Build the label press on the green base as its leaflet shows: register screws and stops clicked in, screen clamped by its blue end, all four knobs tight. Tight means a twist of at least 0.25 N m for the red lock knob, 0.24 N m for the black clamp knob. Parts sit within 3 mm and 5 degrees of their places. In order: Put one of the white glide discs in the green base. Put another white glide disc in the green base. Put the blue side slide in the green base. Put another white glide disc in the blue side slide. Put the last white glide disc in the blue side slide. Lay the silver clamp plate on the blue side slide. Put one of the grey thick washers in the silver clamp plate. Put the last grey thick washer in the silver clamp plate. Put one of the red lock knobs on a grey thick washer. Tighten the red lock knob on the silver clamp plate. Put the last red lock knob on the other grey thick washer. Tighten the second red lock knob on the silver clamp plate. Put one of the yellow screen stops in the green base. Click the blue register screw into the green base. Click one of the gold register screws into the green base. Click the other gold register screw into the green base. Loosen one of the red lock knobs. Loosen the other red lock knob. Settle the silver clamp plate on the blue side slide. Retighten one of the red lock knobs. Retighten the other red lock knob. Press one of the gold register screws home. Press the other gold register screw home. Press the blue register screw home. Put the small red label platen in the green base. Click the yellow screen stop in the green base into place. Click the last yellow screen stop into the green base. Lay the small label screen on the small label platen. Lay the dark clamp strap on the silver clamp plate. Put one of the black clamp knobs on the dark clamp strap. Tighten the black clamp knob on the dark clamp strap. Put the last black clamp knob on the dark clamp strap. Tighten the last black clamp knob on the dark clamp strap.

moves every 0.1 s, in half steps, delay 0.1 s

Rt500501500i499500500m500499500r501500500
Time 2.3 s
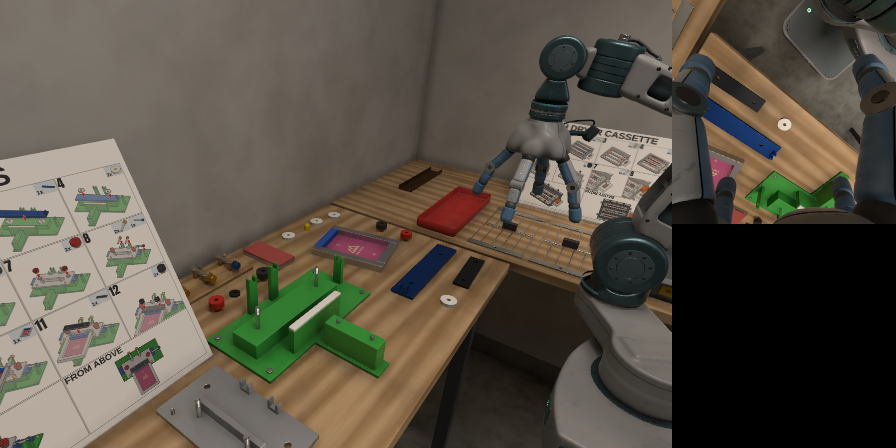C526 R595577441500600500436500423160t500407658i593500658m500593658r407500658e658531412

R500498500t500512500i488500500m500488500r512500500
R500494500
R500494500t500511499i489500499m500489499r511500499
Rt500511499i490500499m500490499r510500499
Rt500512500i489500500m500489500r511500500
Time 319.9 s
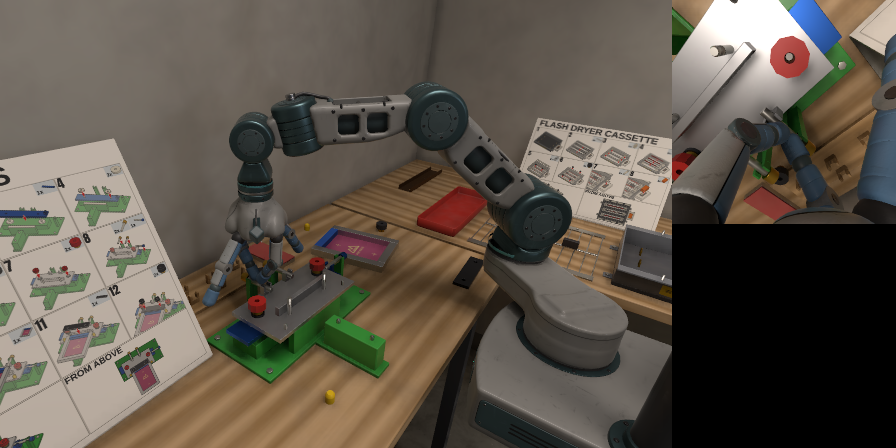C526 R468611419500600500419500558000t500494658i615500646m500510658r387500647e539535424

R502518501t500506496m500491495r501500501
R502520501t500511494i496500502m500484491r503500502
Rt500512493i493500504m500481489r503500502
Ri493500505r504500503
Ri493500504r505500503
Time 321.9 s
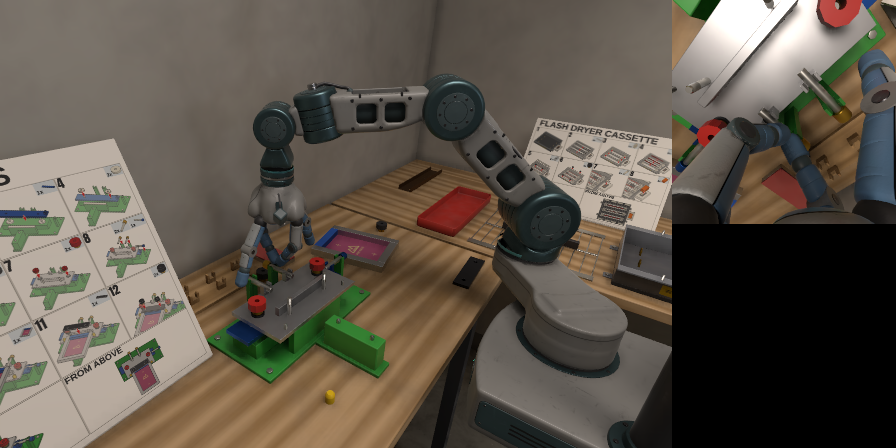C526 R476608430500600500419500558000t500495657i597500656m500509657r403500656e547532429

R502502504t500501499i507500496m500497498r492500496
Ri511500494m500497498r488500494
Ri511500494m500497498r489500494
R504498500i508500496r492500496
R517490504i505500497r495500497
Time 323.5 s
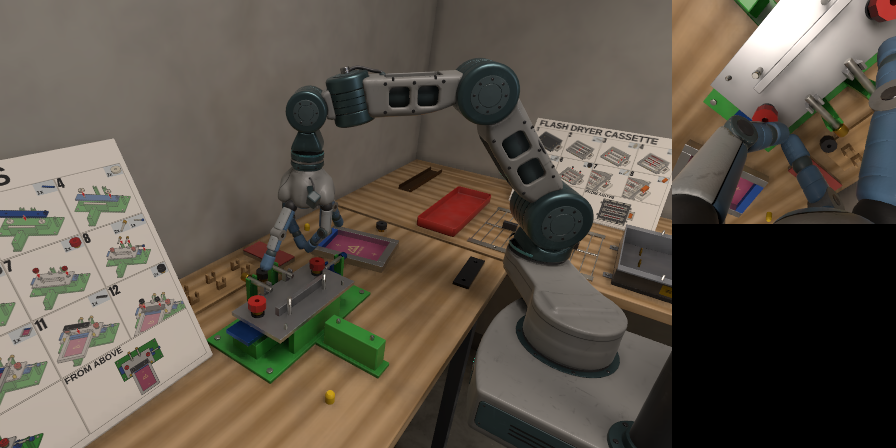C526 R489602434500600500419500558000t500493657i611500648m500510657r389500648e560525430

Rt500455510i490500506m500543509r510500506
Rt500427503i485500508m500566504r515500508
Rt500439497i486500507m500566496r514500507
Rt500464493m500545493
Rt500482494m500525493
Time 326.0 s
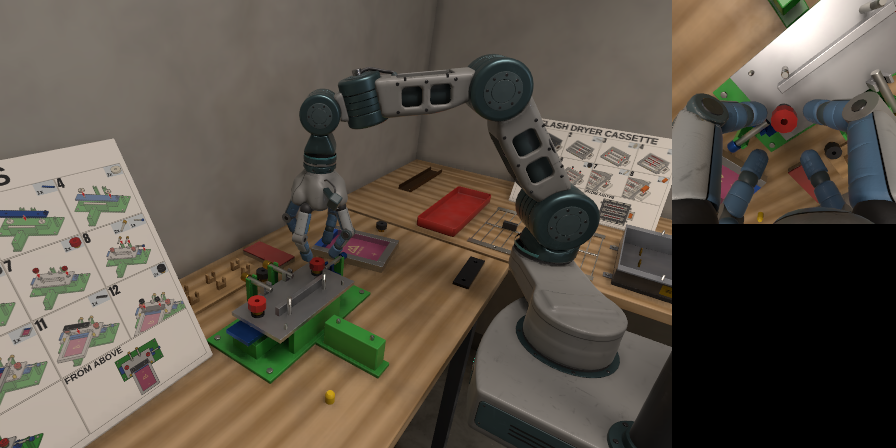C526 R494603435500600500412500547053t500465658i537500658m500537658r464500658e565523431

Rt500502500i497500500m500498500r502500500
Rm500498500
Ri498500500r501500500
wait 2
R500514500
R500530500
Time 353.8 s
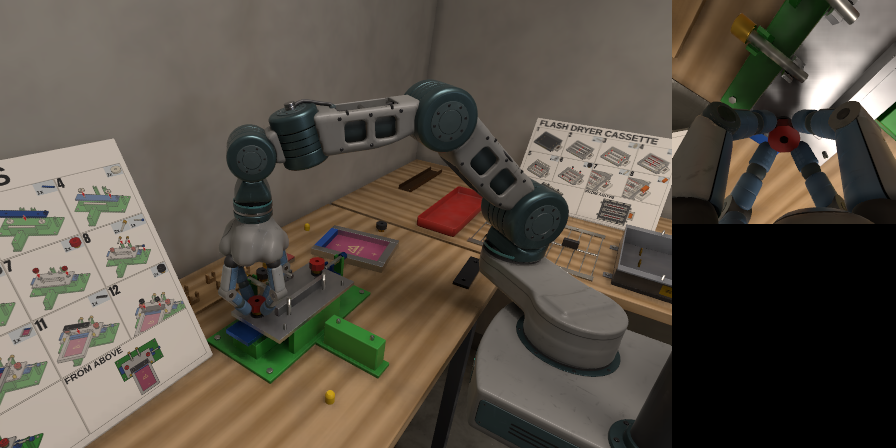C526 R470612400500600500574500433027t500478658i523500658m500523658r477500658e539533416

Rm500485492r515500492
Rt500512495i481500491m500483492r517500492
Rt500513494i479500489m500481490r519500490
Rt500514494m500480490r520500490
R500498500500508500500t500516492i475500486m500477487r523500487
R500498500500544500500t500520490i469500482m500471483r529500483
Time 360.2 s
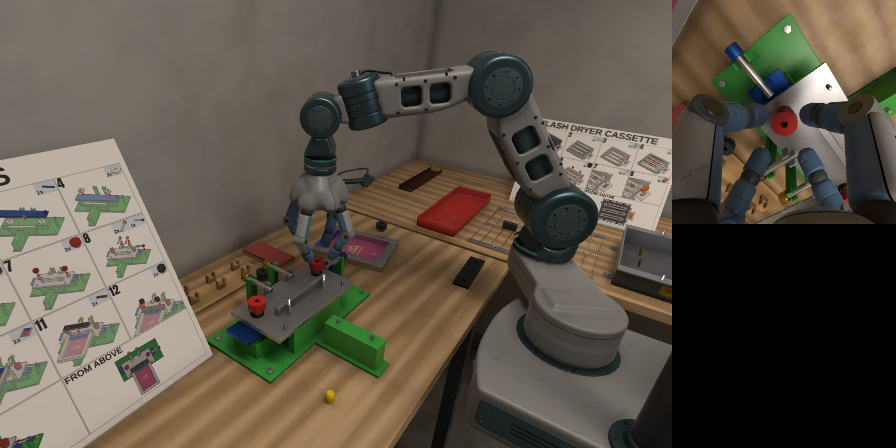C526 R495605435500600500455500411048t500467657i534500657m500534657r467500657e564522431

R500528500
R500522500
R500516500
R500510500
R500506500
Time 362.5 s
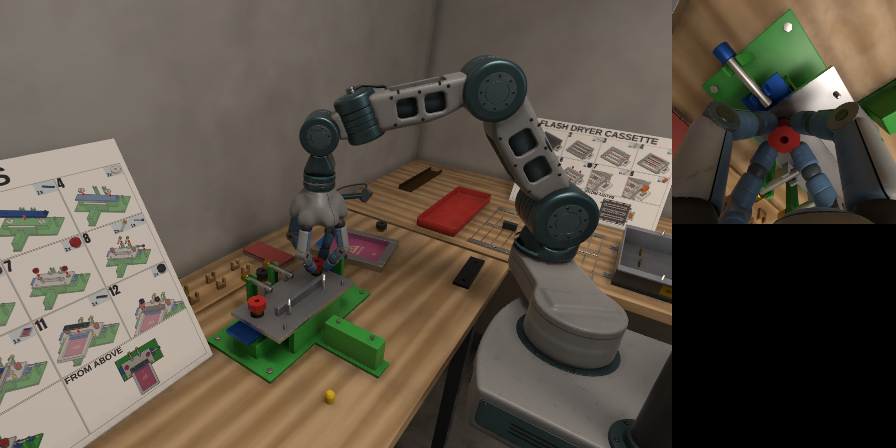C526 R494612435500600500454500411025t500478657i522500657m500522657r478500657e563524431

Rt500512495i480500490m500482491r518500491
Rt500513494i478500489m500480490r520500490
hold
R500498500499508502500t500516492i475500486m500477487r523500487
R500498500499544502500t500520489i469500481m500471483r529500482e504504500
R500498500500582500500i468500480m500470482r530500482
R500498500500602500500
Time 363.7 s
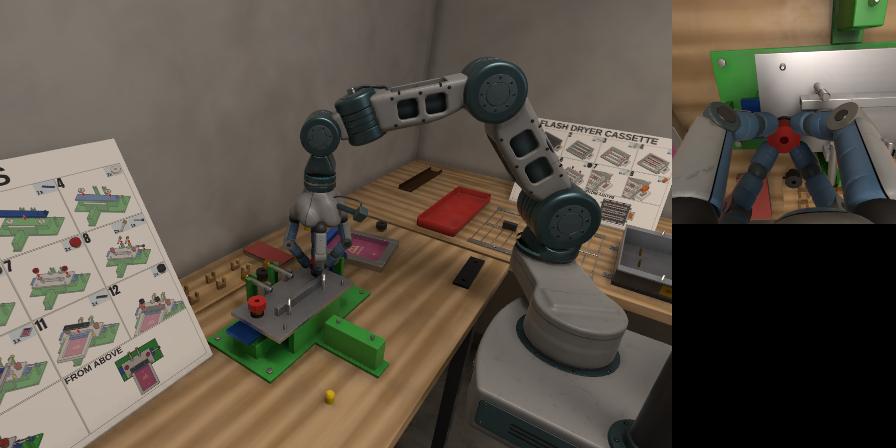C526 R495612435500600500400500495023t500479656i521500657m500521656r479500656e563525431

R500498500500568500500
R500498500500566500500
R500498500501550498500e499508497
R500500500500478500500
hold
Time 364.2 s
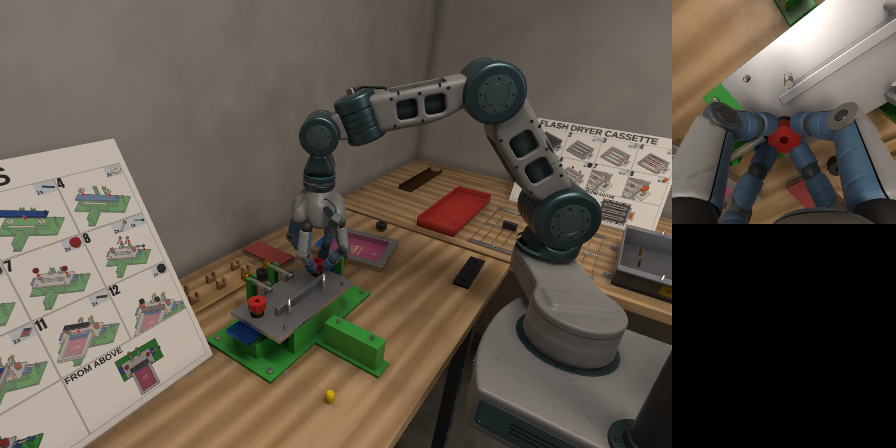C526 R495612435501600500409500542023t500479656i521500657m500521656r479500656e563525431

hold
hold
hold
R500500500500510500500
R500500500500522500500
R500500500500526500500
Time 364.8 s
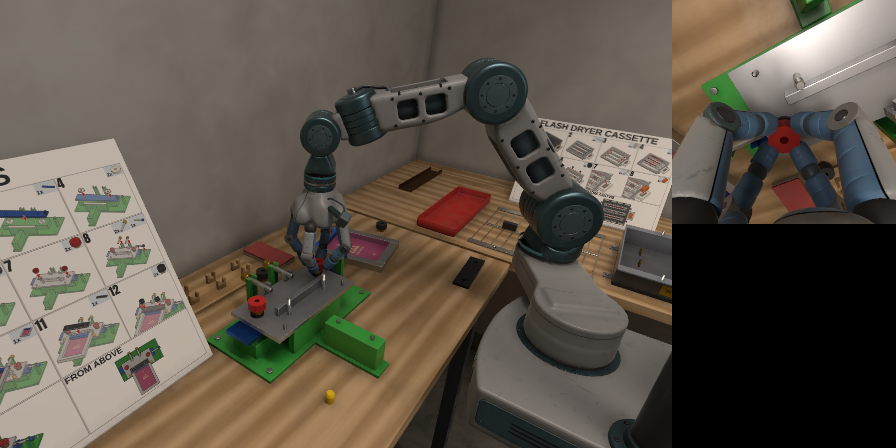C526 R495612435500600500405500531023t500479656i521500657m500521656r479500657e563525431

R500500500500524500500i468501480m499470482r529501482
R500500500500516500500i468501480m499470482r529501483
Ri468501480m499470482r529501483
Ri468501480m499470482r529501483
Ri468501480m498470482r529501483
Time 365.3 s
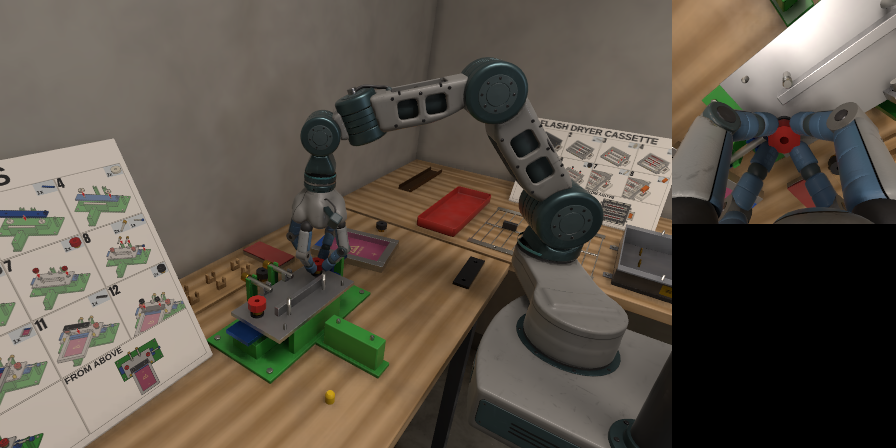C526 R495612435500600500411500545023t500479656i521500657m500521656r479500657e563525431

Ri468501480m498470482r529501483
Ri468501480m498470482r529501483
R500500500500504500500i468501480m498470482r529501483
R500500500500512500500i467501480m498470482r529501483
R500500500500520500500i467501480m498470482r529501483
R500500500500524500500i468501480m498470482r529501483
R500500500500522500500i468501480m498470482r529501483
R500500500500514500500i468501480m498470482r529501483
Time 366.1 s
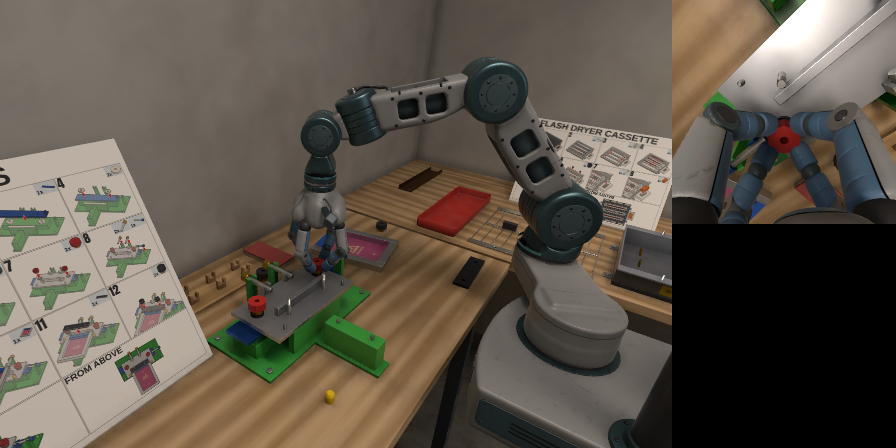C526 R495612435500600500416500554023t500479656i521500657m500521656r479500657e563525431

Ri468501480m498470482r529501483
Ri467501479m498470482r529501483
Ri467501479m498470482r529501483
R500500500501504498500i467501479m498470482r529501483
Ri467501479m498470482r529501483
R500500500500504500500i467501479m498470482r529501483
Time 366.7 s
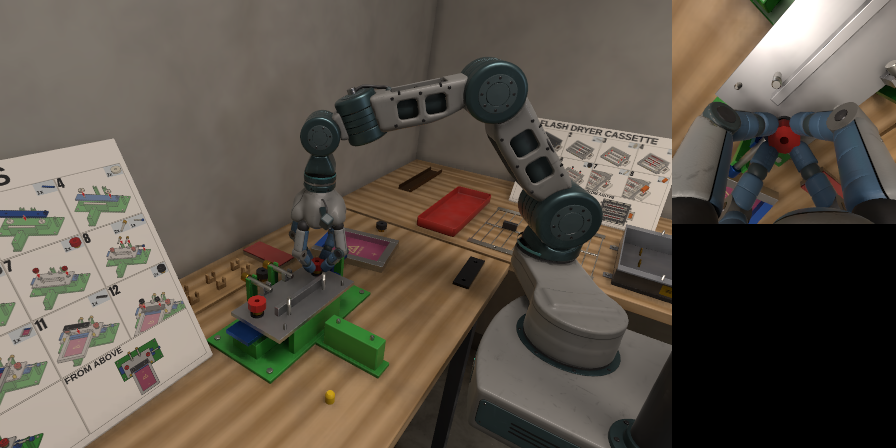C526 R495612435500600500419500559023t500479656i521500657m500521656r479500657e563525431

Ri467501479m498470482r529501483
Ri467501479m498470482r529501483
Rt500515492i475501485m498477487r522501488
Rt500505498i491500496m499492497r508500497
Rt500499500i501500500m500501500r499500500
Rt500497500i503500500m500503500r497500500
R500500500t500495500i505500500m500505500r495500500
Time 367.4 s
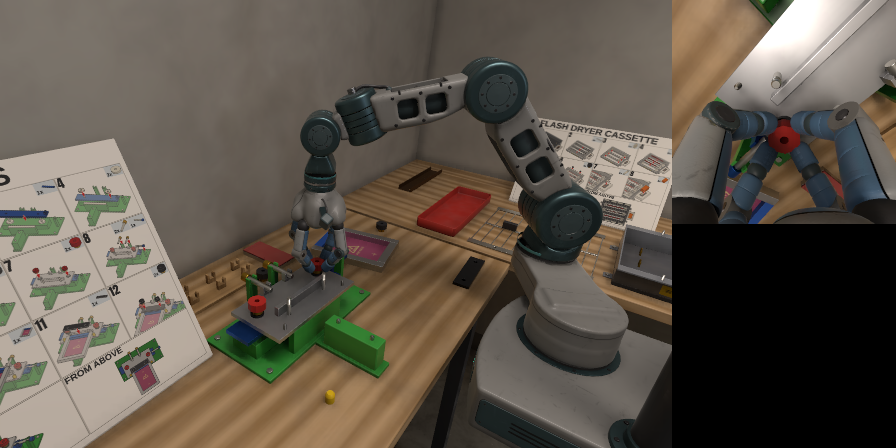C526 R495612435500600500419500559027t500478657i523500657m500523657r477500657e563525431

Rt500492500i508500500m500508500r492500500
Rm500506500
Ri504500500r496500500
Rt500499501
Rm500500501
R500496500
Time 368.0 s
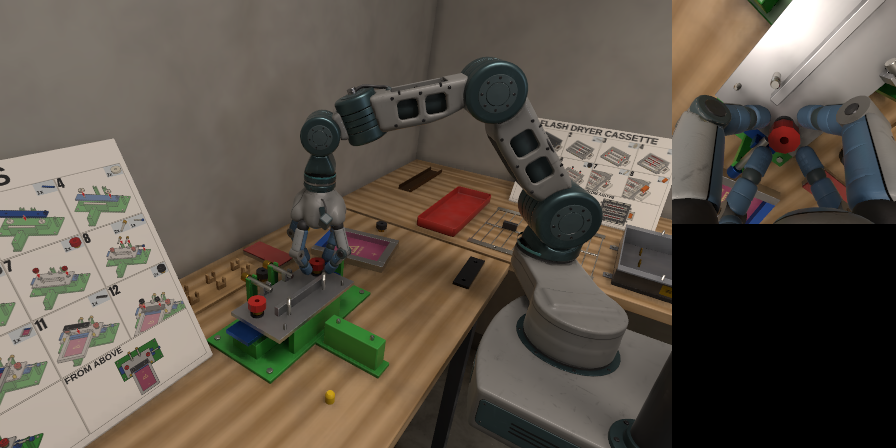C526 R495612435500600500420500560043t500469657i531500657m500531657r469500657e563525431

R500480500
R498460499
R487438494
R472426484t500505500i496500500m500494500r504500500
R442436468500498500500
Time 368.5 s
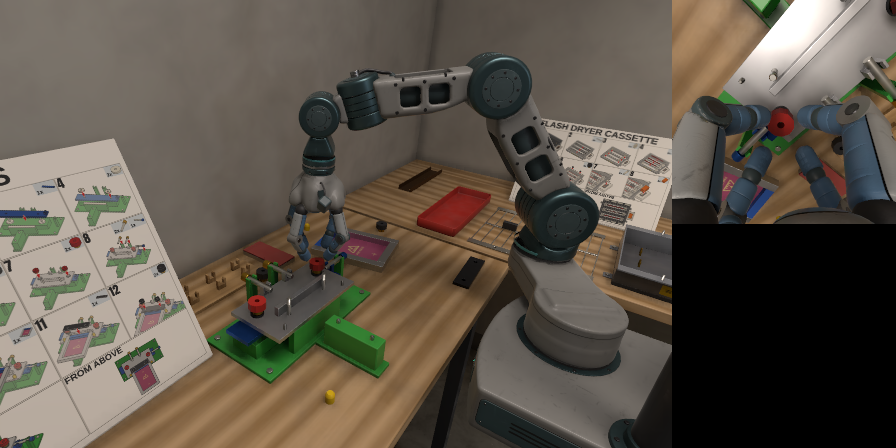C526 R493602434499600500420500560042t500469658i531500657m500530658r469500657e564523431

R419458452t500505500i496500500m500494500r504500500
R404490445501496498500t500505500i496500500m500494500r504500500
R406518446t500505500i496500500m500494500r504500500
R427550458t500505500i496500500m500494500r504500500
R455570473t500505500i496500500m500494500r504500500
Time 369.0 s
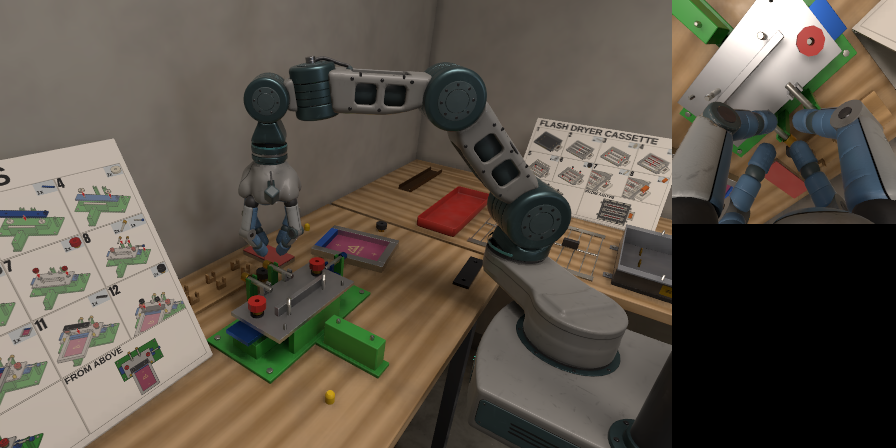C526 R472597421500600500419500558024t500478658i524500657m500521658r476500657e545527426

R479568489t500505500i496500500m500494500r504500500
R493554496t500505499i495500500m500494499r504500500
R498530499t500505499i495500500m500494499r504500500
R502510501t500505500i495500500m500494500r504500500
Ri495500500r504500500
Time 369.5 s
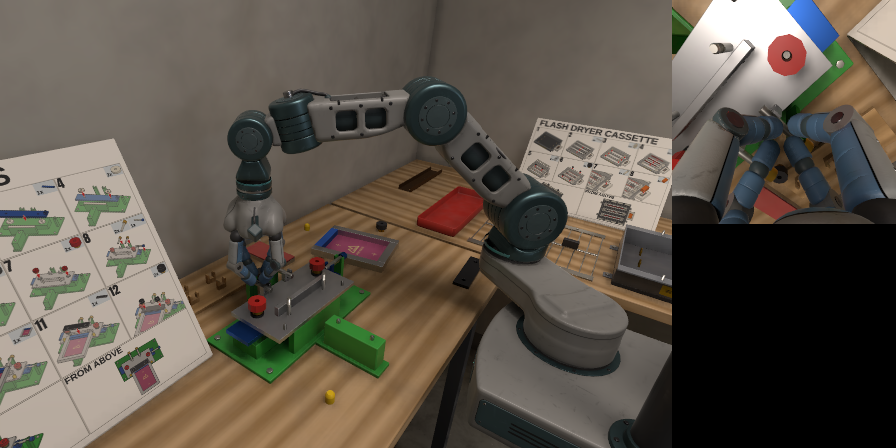C526 R467610419500600500419500558007t500486657i518500657m500512657r481500657e538533424

R500500500500498500500t500504500i495500500m500495500r504500500
Rt500505500i495500500m500496500r504500500
Rt500505500i495500500r504500500
Rt500504500i494500499r505500500
Ri493500499m500497499r506500500
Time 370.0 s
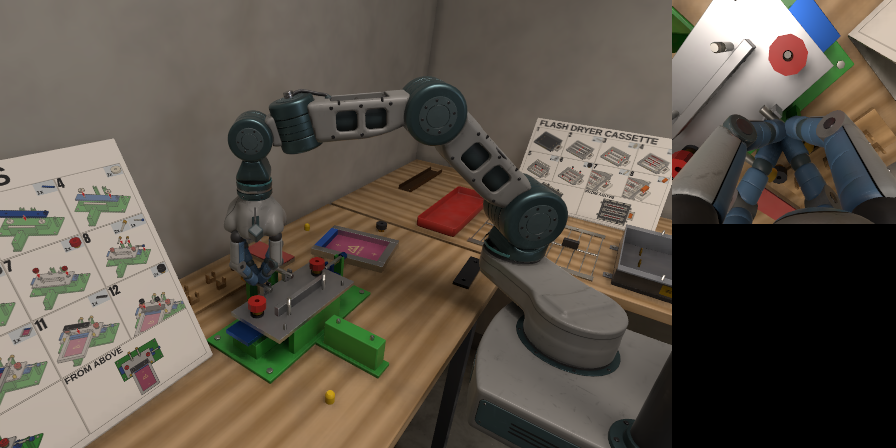C526 R467610419500600500418500558000t500491658i514500659m500509659r485500658e538533424

Ri492500498r507500499
Ri492500498r508500498
Rt500506497i492500496m500492496r507500496
Rt500507497i490500495m500491496r508500496
hold
Rm500492496r508500496e502508501
R500508500t500505497i491500495
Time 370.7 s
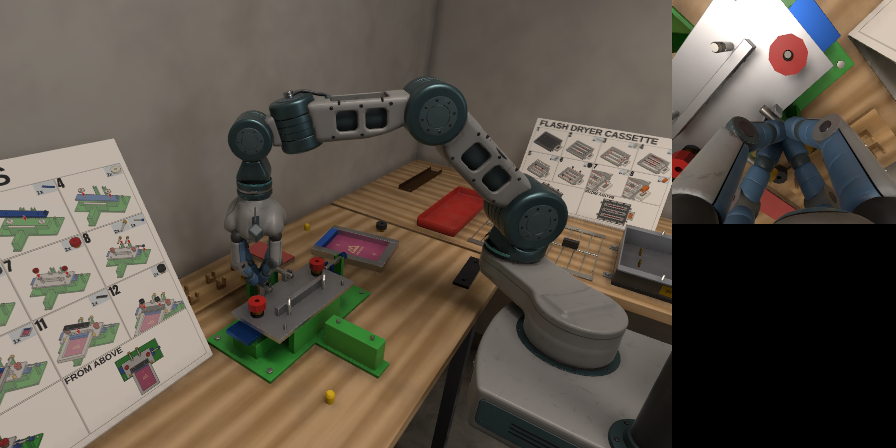C526 R467610419500600500418500558000t500492659i512500660m500509659r487500659e538533424

R501518498m500493496r507500496
R501520498m500493496r508500496
R501524498t500509495i486500492m500488493r513500493
R501528498t500517490i474500484m500476485r525500485
R501532498t500524484i464500474m500466475r535500475
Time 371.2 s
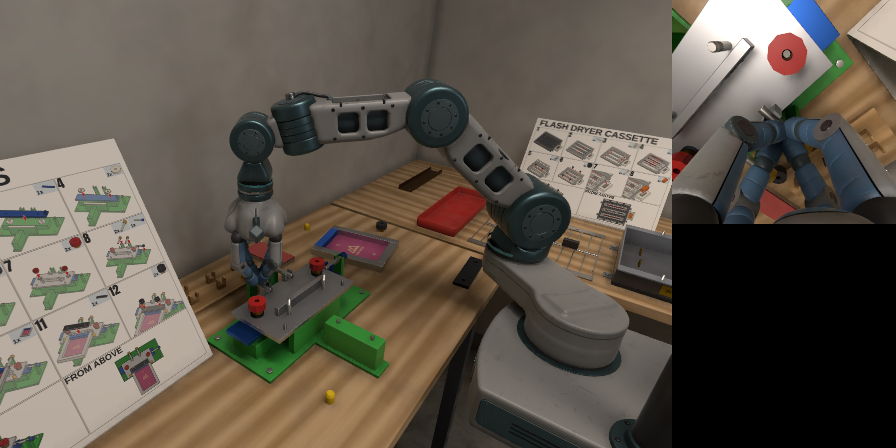C526 R467611419499600500418499558000t500492658i512500659m500508658r487500659e538534424

R501536498
R501538498
hold
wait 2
R502532497
R502526497
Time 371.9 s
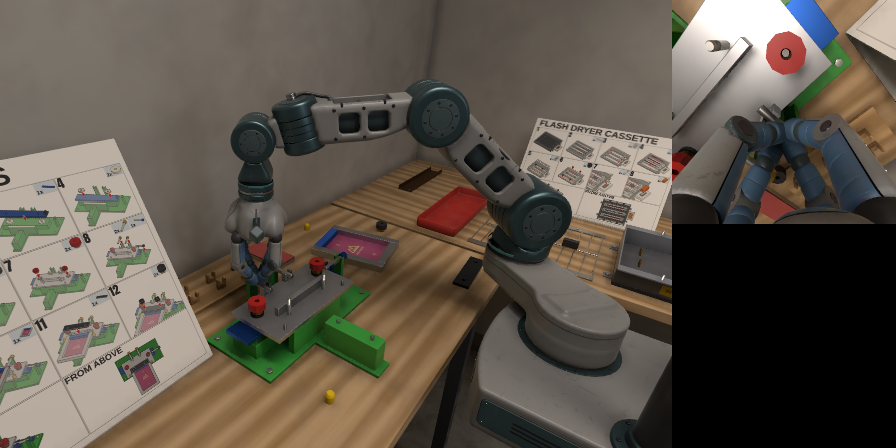C526 R467611419498600500419498558000t500493657i511500659m500507657r489500658e538534424

R502520497
R503510499
R507492504
R514478516
R528482537
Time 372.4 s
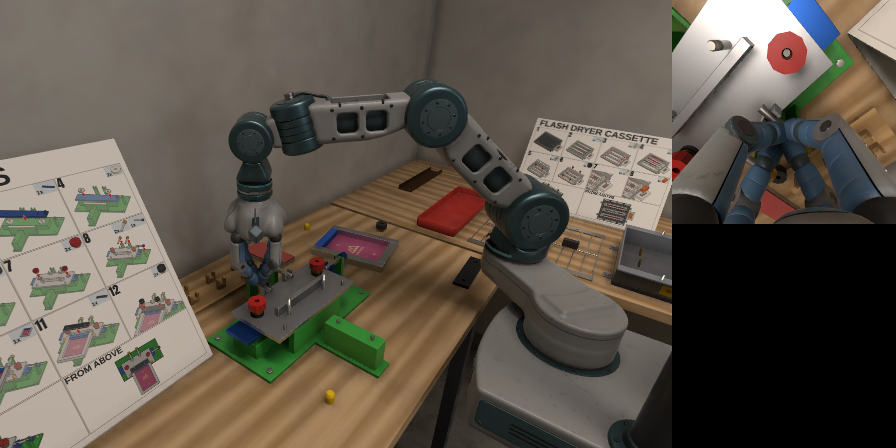C526 R467611419500600500418500558000t500493657i511500659m500507658r489500658e539533424

R540500552
R538510548
R528512537
R514508519
hold
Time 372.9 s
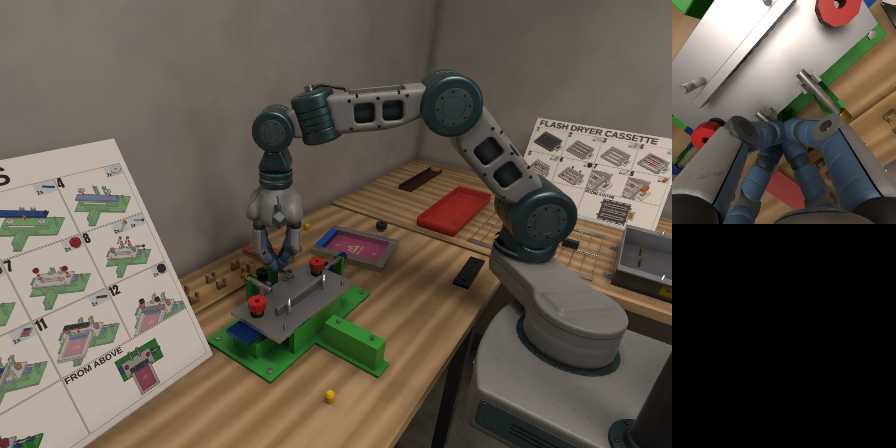C526 R476610430500600500418500558000t500493657i511500659m500507658r489500658e546530429

R500500500t500518490i472500482m500473483r527500483
Rt500512494i481500489m500482490r517500490
Rt500505497i491500495m500492495r508500495
R499506502t500504498i493500497m500494497r505500497
R499510502i493500496m500494496
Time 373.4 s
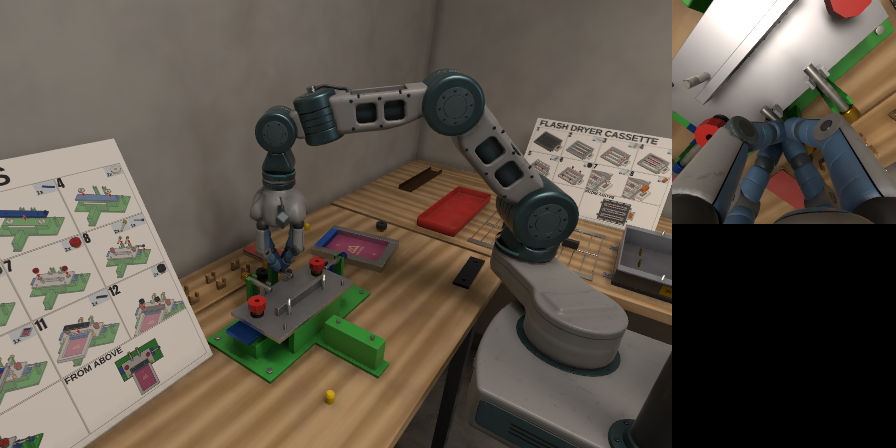C526 R476610431500600500418500558000t500492658i512500659m500508658r487500658e547530429

R500512500t500504498
R500516500t500508496i487500493m500489494r512500494
R500520500t500516490i475500484m500477485r524500485
R500522500t500523484i465500474m500467475r534500475
R500522500i465500475
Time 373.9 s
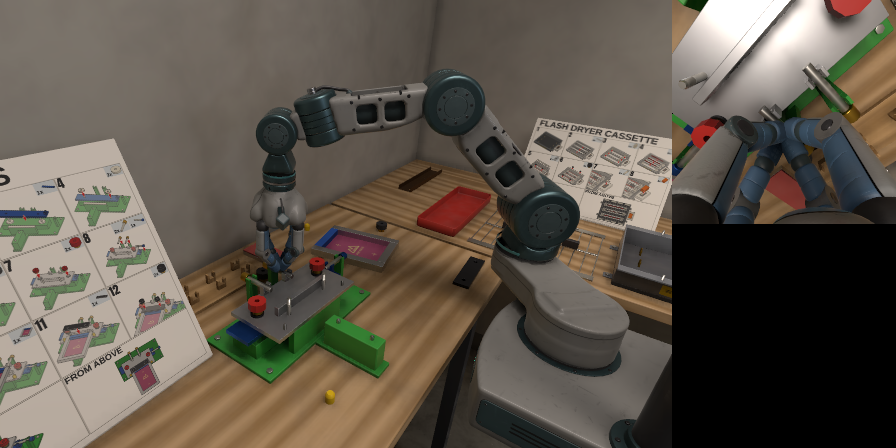C526 R476611431499600500418499558000t500493657i512500658m500507657r488500658e546530429

R503522499
Rt500522486r533500477
Ri465500476m500467477
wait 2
R503512499i465500475
R503504499m500467476
R503494499
R504486500e502500501
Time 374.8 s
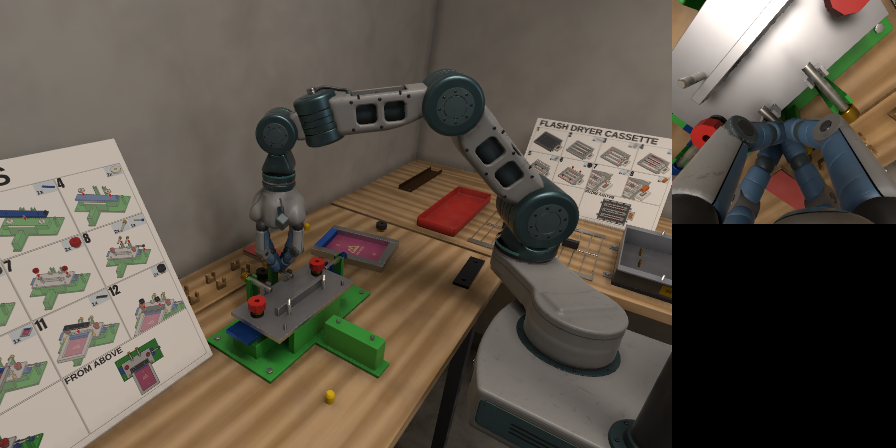C526 R476611431499600500418499558000t500493657i511500659m500507657r489500658e547530429

R508478505t500523485e512496503
R517476511500492500500e518490505
R535478523500464500500e537484509
R549480527500436500500e550482511
R553484529498424499500
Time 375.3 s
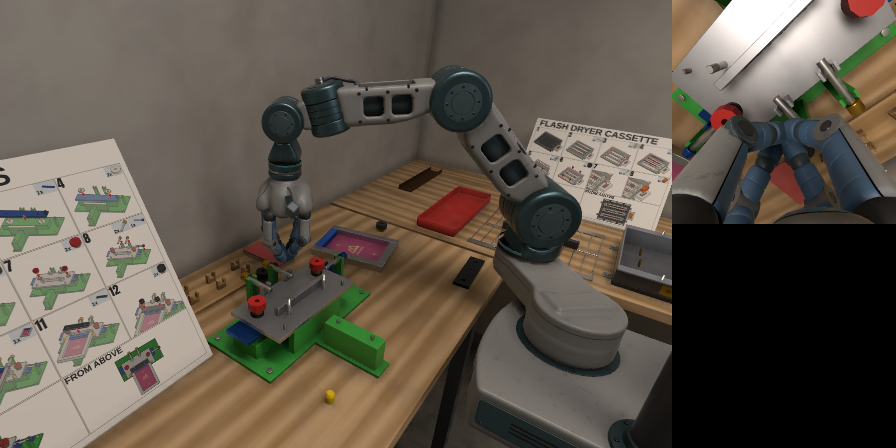C526 R480606434500600500412500548000t500493657i511500659m500507658r489500658e551528430

R548488526498420499500t500520487i468500478m500470478r530500479
R541494524500420500500t500514491i477500485m500478486r522500486
R541494524500420500500t500508496i486500492m500487493r513500493
R542498523501420498500t500503498i493500496m500495497r505500497
R541504524501418498500i493500496
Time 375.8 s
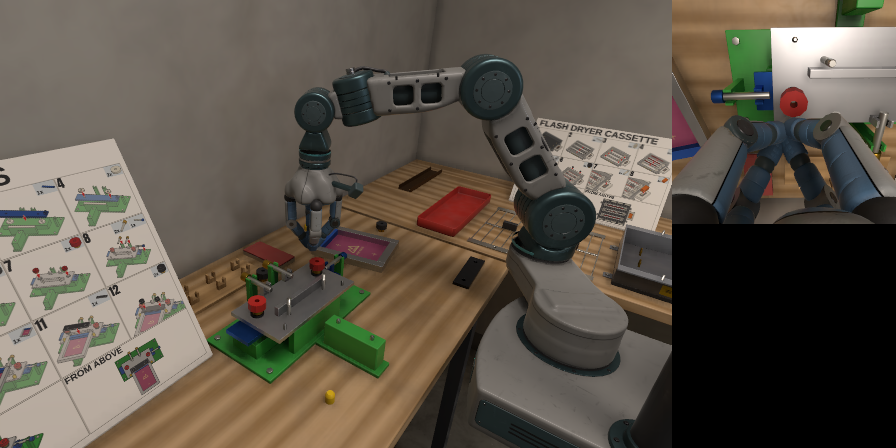C526 R493603441499600500403499478000t500493657i512500659m500507658r488500658e563523433

R543516525501420498500t500504498i493500496
R544528524500424500500
R530540517500446500500m500494497e517506506
R513544509500470500500t500504498r506500497e501512506
R503530502501488498500e494510501
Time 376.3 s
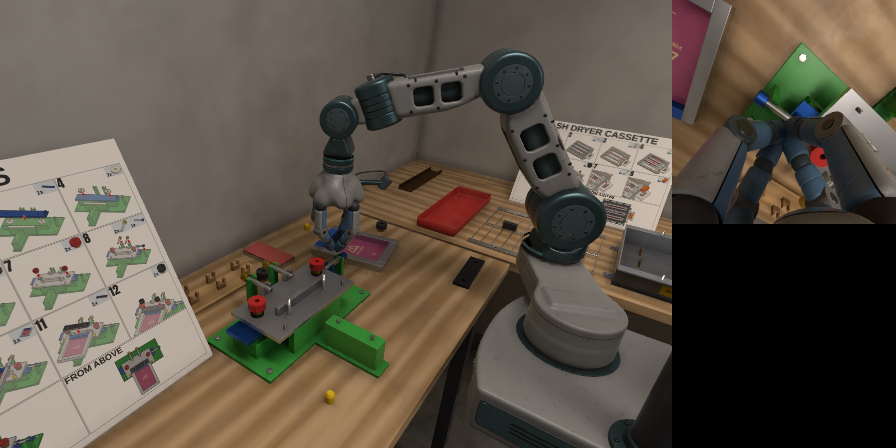C526 R503608447499600500438500422000t500492658i513500659m500508658r487500658e571522435

hold
R501500498500500500500
hold
Ri493500496m500495497
hold
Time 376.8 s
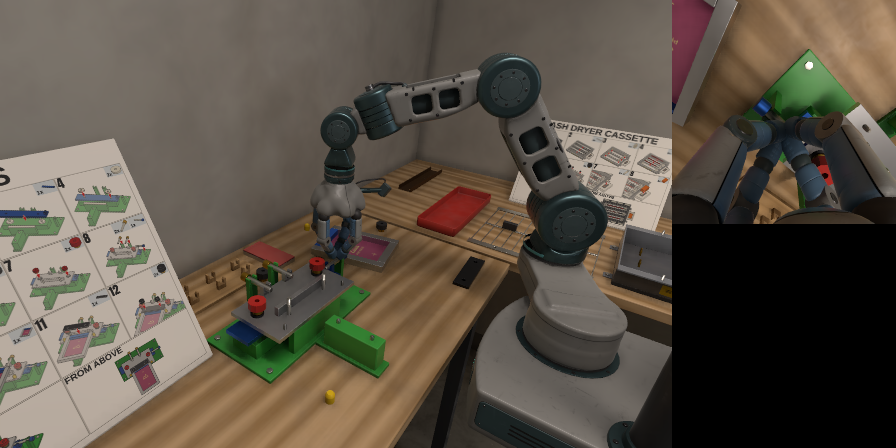C526 R504612447500600500442500418000t500492658i513500659m500508658r487500658e571523435

R497508501
R497516501
R500518500
R500514500t500503498
R500512500
R500516500t500511494i481500490m500483490r517500490
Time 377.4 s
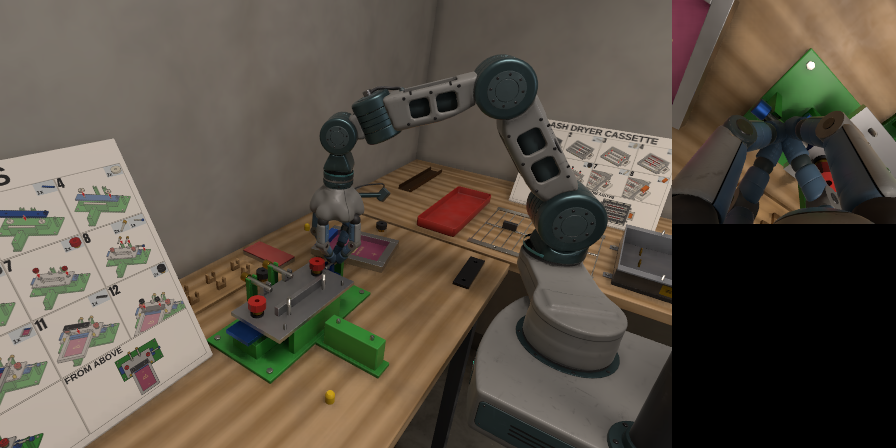C526 R503615448500600500442500418000t500492657i513500658m500508658r487500658e569524435

R500520500t500519488i470500480m500472481r529500481
R500522500t500523485i465500475m500467476r533500476
R500522500t500522486r533500477
Ri466500476
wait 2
R502512501
R502502501t500523486i465500476m500467477r533500477
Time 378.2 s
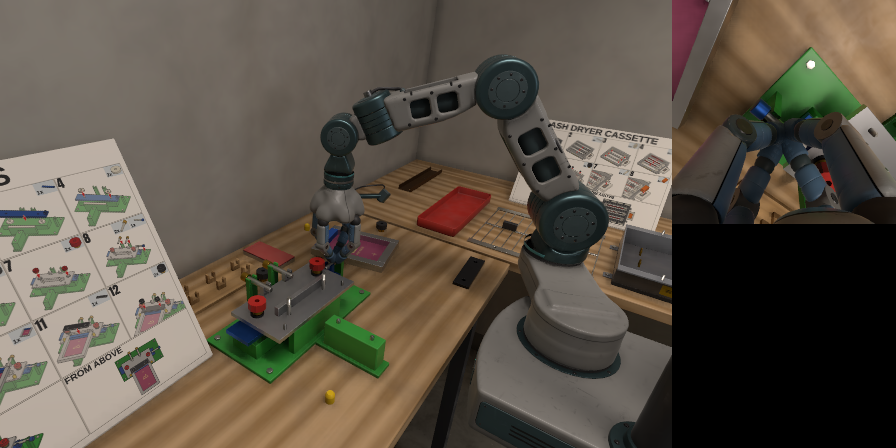C526 R503615447499600500442500418000t500493656i511500658m500507657r489500657e569524435

R502494501
R499486502
R490486508i465500475
R477494516500502500500m500467475
R457504534500512500500
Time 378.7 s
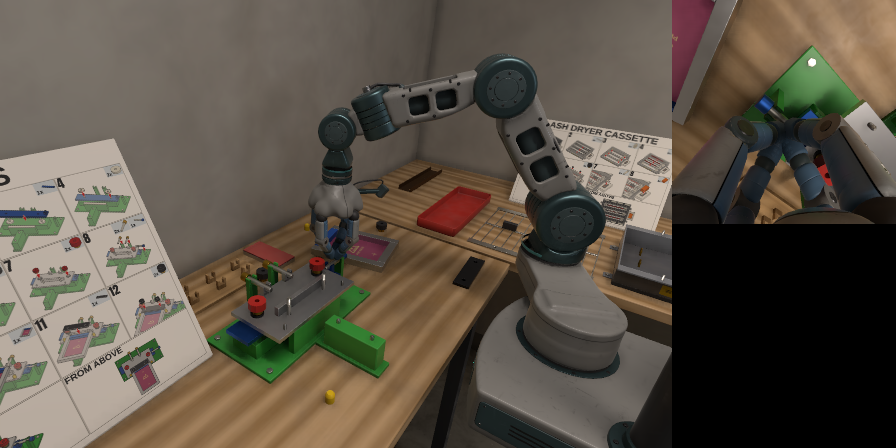C526 R502613449500600500442500419000t500493657i511500659m500507658r489500658e569523435

R438510548500526500500
R423518560500546500500e427544532
R416524567500560500500e420554536
R415528569502568501500t500520487i468500478m500470478r530500479e416556534
R414532566502568501500t500516490i474500482m500475483r525500484e416558531
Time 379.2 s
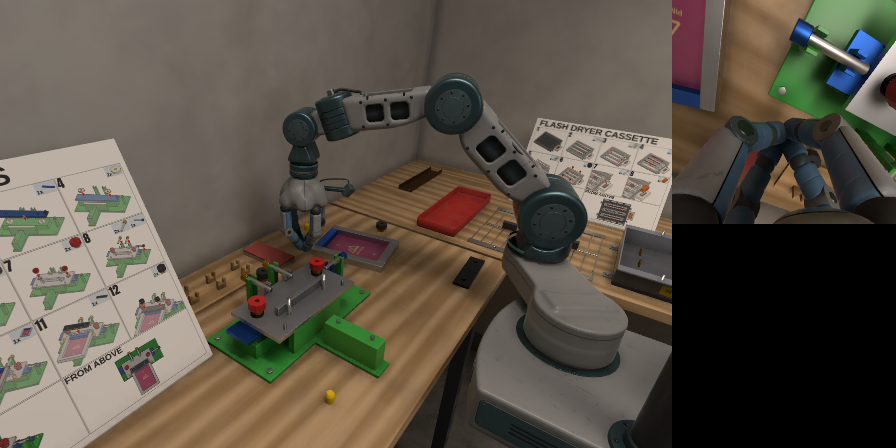C526 R484617463501600499416500445000t500493657i511500659m500507658r489500658e552533443

R420530561502558501500t500500497i491500492m500493493r508500493e421560527
R430526557502544501500t500468502i525500500m500529501r474500501
R446520543501526503500t500450502i548500500m500549501r454500501
R462514530502510504500t500458501i544500501m500552501r456500501
R480506516t500473498i531500499r469500499
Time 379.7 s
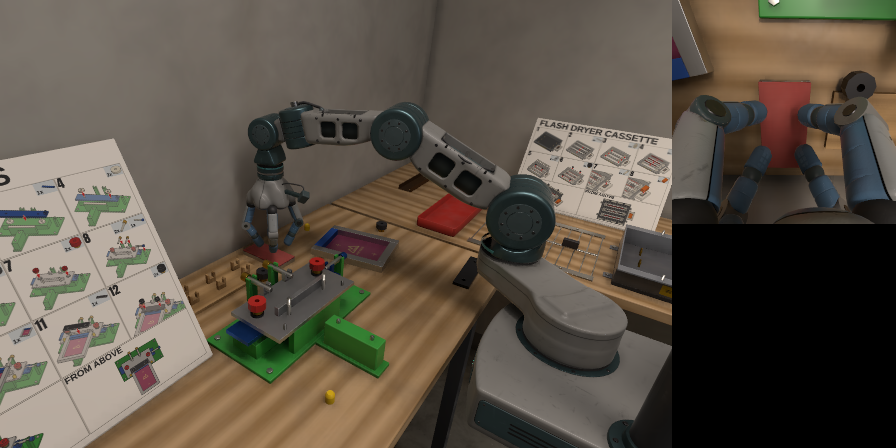C526 R465624477501600499402501483066t500455660i542500660m500539660r459500660e532548450

R491502506502500501500i514500498m500515498r486500498
R497500501t500495499i506500499
hold
R500502500
R500514500i499500500m500499500r501500500
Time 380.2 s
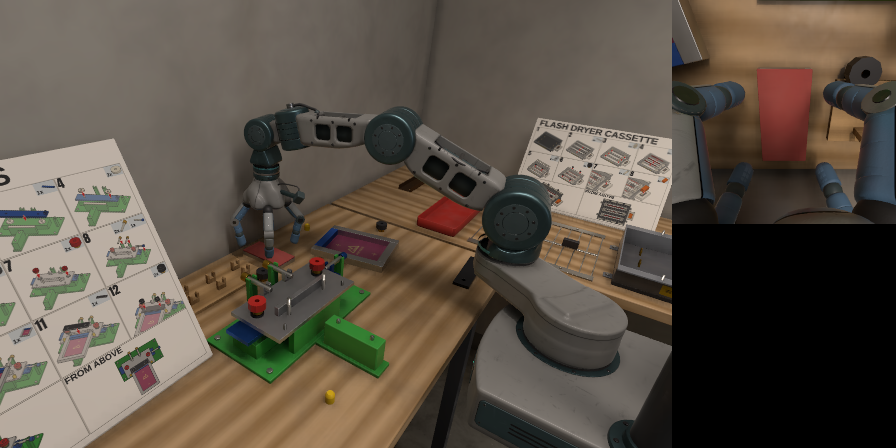C526 R463624478500600500401500483105t500438658i562500658m500562658r438500658e529550450

R500526500
R500530500
R500528500
R500522500
R500516500
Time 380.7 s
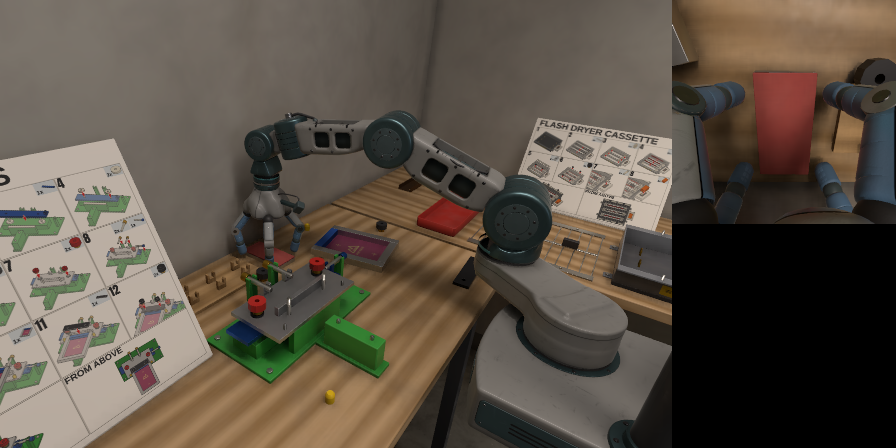C526 R463631478500600500401500483104t500438657i562500658m500562658r438500658e529552450

R500510500
R501506498
hold
R500502500
hold
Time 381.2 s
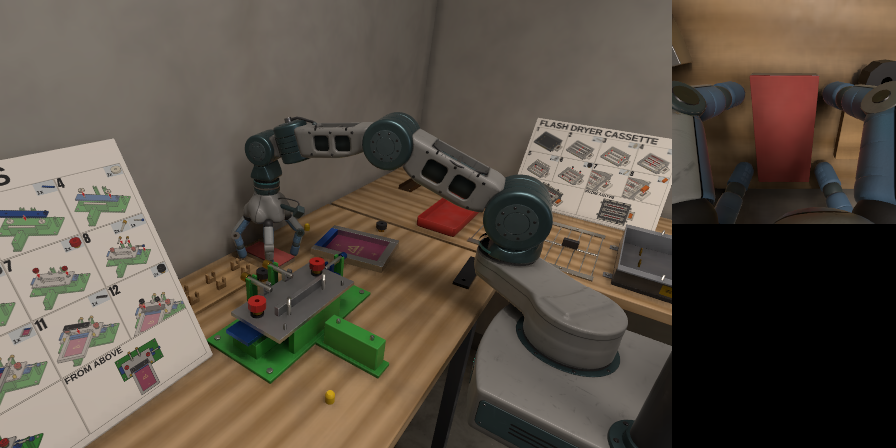C526 R463633478500600500401500483104t500438657i562500658m500562658r439500658e528553450

Rt500505500i496500500m500495500r505500500
hold
Rt500505500i495500500m500495500r505500500
Rt500505500i495500500m500495500r505500500
Rt500505500i495500500m500495500r505500500
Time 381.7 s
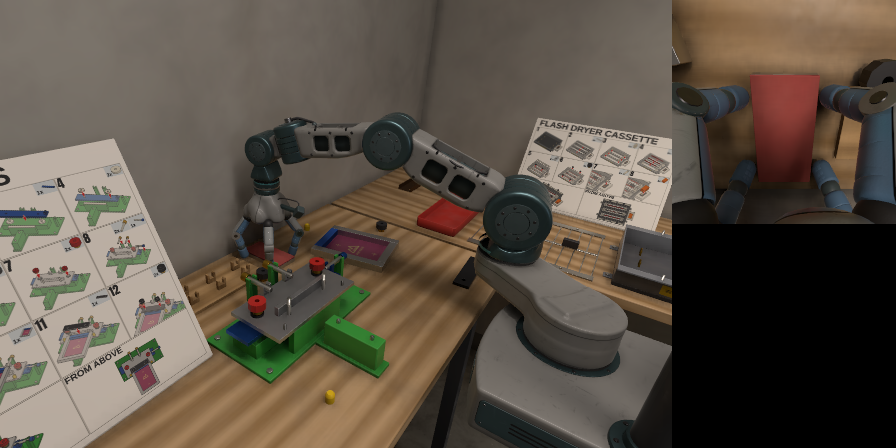C526 R463633478500600500401500483094t500444657i557500658m500557658r443500658e528553450

Rt500505500i495500500m500495500r505500500
Rt500505500i495500500m500495500r505500500
Rt500501500i499500500m500499500r501500500
Rt500508499i488500498m500488498r512500498
Rt500516496i475500494m500475494r524500494
Rt500522494i466500490m500467490r533500490
R500498500t500520495i468500491
Rm500469491
hold
Rr530500491
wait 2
R500476500
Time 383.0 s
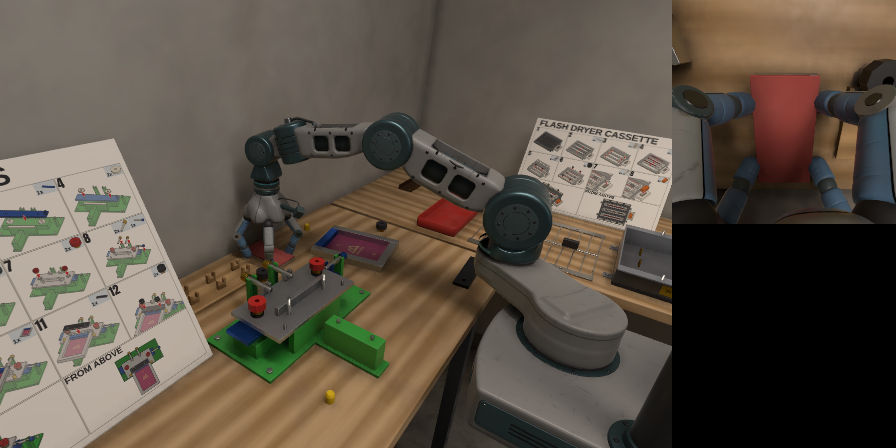C526 R463633478500600500401500483080t500451657i551500657m500550657r450500657e528553450

R502450497
R510424485
R519410467e530454483
R535412442
R550428418
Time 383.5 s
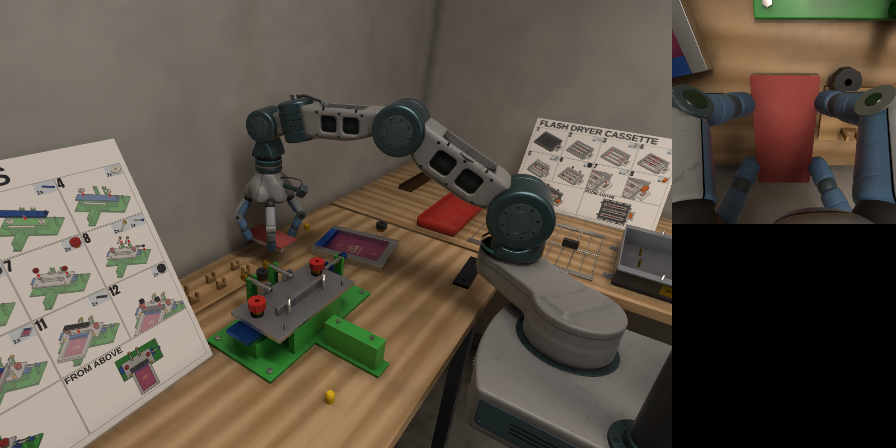C526 R466616473500600500401500483080t500451657i551500657m500550657r450500657e532546448

R559446402
R561460394
R562472393
R565480392
R566484390e569464459
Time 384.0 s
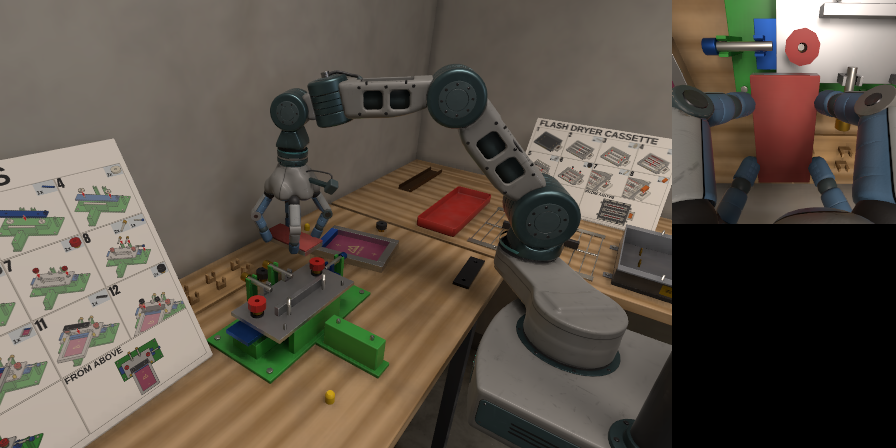C526 R482605447499600501401499483080t500451657i551500657m500550657r450500657e551528437

R564486389e563472462
R564488389
R564490389
R564494389
R563498391
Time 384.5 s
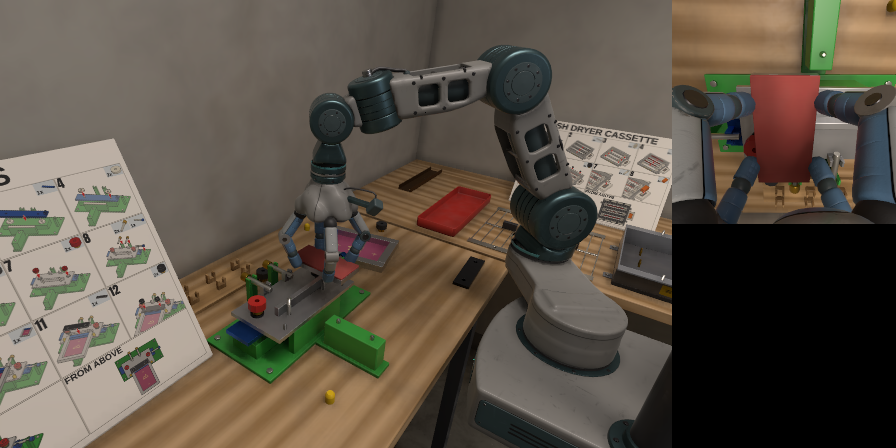C526 R500602418499600501401499483080t500451657i551500657m500550657r450500657e568519426

R559512398
R552526412498498499500
R534540443
R516544472
R504530491
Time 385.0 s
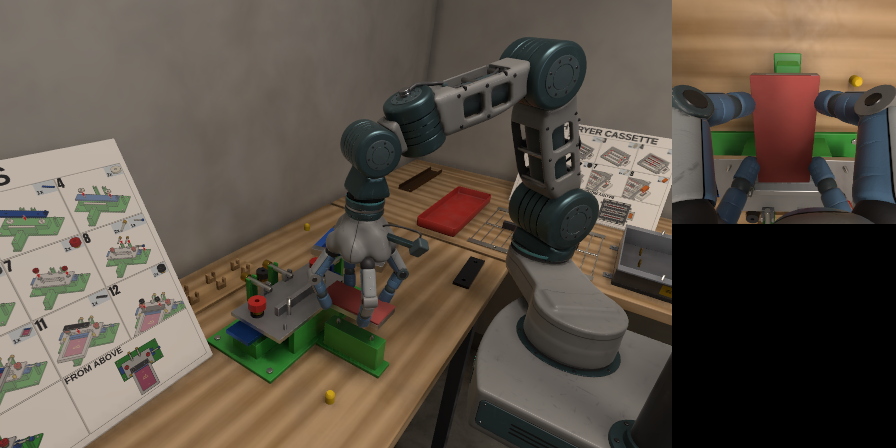C526 R513608397499600501402499483080t500451657i551500657m500550657r450500657e576516420

R501510498
hold
hold
R498506499499500497500
R498514499498502496500
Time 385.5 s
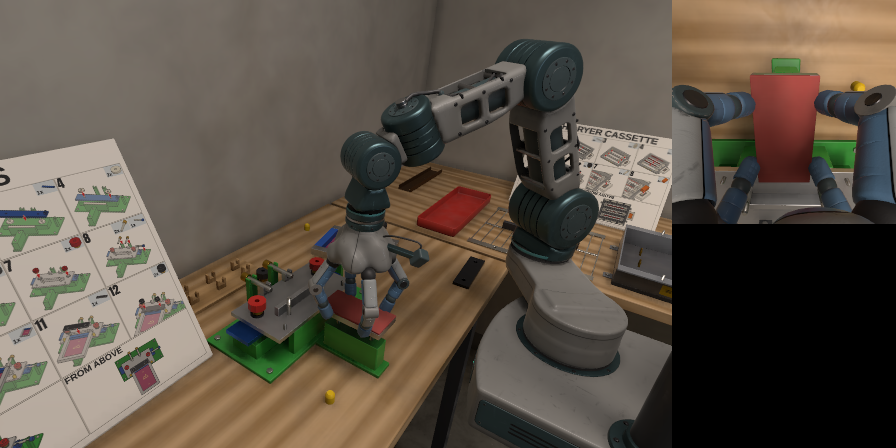C526 R513611396500600500402500482080t500451657i551500657m500550657r450500657e575517419

R498518499
R498514499500500500500e496510495
R500508500
R500506500
hold
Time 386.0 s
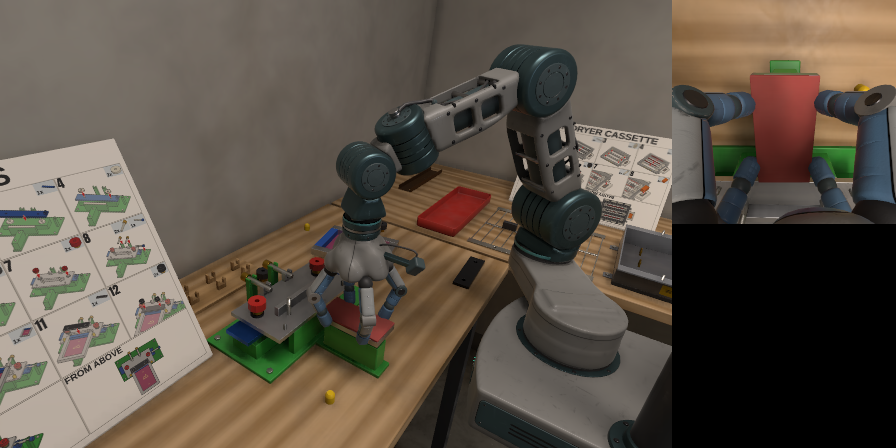C526 R513615396501600499401501483080t500451657i551500657m500550657r450500657e573519418

hold
hold
hold
R500502500
R501504498
R503506499
